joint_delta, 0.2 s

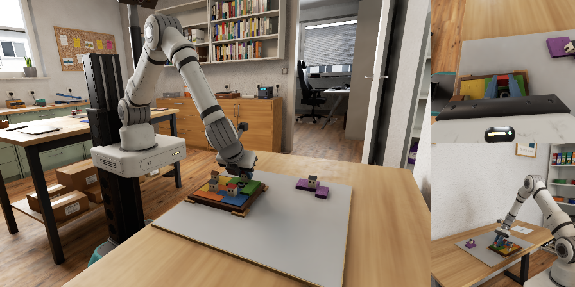R joints 12 44 99 45 62 40, 590 26 58, -7 65 -75, 99 11 0, 21. Torso joints 411. Base. Camera 964 -606 368, -59 76 -27, 79 61 -4

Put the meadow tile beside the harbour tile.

R500505499502497497479 B500500500
